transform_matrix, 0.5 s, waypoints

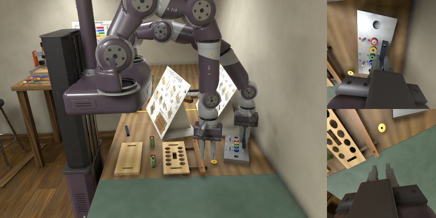R 349 -147 970, 1 0 -100, 97 -26 0, 25. L 541 34 925, 0 0 -100, 96 -27 0, 14. Base. Camera 193 -939 1488, 0 92 -39, 100 -2 -3
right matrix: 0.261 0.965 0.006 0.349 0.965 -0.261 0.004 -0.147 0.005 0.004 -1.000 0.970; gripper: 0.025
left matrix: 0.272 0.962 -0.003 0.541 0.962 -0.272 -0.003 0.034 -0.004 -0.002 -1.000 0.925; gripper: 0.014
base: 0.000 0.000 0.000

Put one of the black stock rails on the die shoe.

right matrix: 0.269 0.963 0.001 0.349 0.963 -0.269 0.008 -0.148 0.009 -0.001 -1.000 0.970
left matrix: 0.271 0.962 -0.006 0.542 0.962 -0.271 0.003 0.034 0.001 -0.007 -1.000 0.912; gripper: 0.006
